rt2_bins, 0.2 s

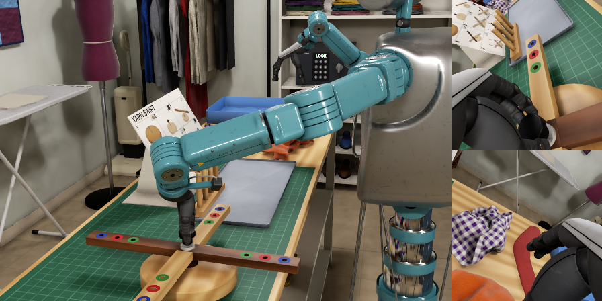R 505 -335 276, 0 0 -100, 98 -20 0, 96, tips 15 -12 123, 21 106 124, 4 106 125. L 370 601 113, -3 1 -100, -50 87 2, 28, tips 18 -26 124, 24 -69 125, 6 -69 125. Base. Camera -201 1489 624, 45 -84 -30, -89 -46 -3

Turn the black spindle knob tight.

0 128 128 128 128 128 128 0 128 128 128 128 128 128 128 128 128 127 127 128 128 129 51 220 127 129 128 128 128 128 128 128 128 128 128 128
